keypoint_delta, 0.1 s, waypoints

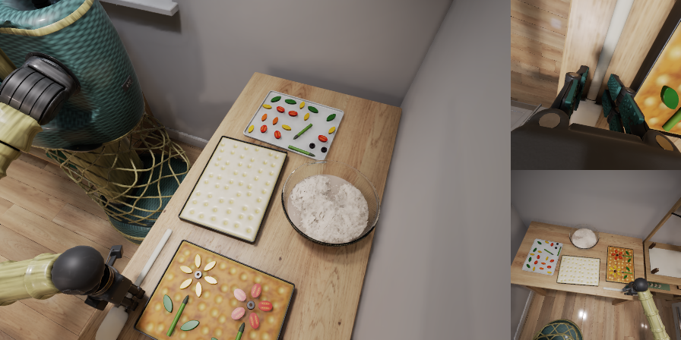R -351 783 154, 0 100 0, 93 0 -38, 35. Camera 802, -3 83 56, 100 4 0

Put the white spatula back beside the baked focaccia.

R500500500532500487467500513
